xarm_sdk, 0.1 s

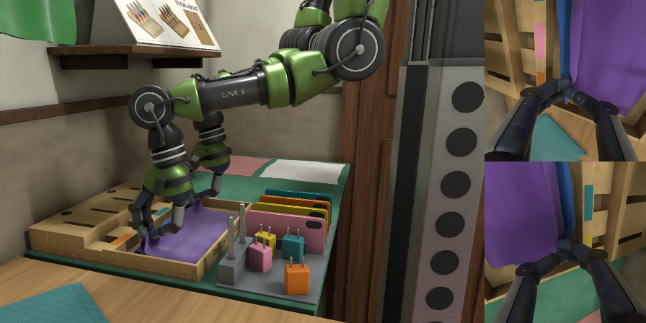R 453 89 51, 38 -10 -92, 89 -24 39, 0, tips 0 1 140, 12 -2 145, -12 9 143. L 501 279 49, 38 -11 -92, -89 23 -39, 0, tips 0 5 142, 12 -2 146, -12 -8 142. Base. Camera 290 913 350, 6 -97 -25, -100 -6 -1
right.set_servo_cartesian([453.2, 89.5, 50.6, 156.7, 0.0, 74.7])
right.set_gripper_position(0)
right.move_thumb(0.0, 0.8, 139.9)
right.move_index(11.5, -1.6, 145.5)
right.move_middle(-11.5, 9.2, 143.2)
left.set_servo_cartesian([501.2, 279.2, 49.5, -156.7, -0.3, -104.9])
left.set_gripper_position(0)
left.move_thumb(0.0, 5.0, 141.8)
left.move_index(11.5, -1.8, 146.5)
left.move_middle(-11.5, -8.0, 142.5)
base.move(0.0, 0.0, 0.0)

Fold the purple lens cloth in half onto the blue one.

right.set_servo_cartesian([459.5, 88.2, 41.7, 157.5, 0.0, 74.6])
right.move_thumb(0.0, 15.4, 130.9)
right.move_index(11.5, -20.2, 134.5)
right.move_middle(-11.5, -0.4, 138.4)
left.set_servo_cartesian([508.6, 277.1, 41.4, -157.5, -0.1, -104.9])
left.move_thumb(0.0, -13.0, 130.8)
left.move_index(11.5, 19.8, 134.3)
left.move_middle(-11.5, 0.5, 138.6)
base.move(-0.1, 0.0, 0.0)
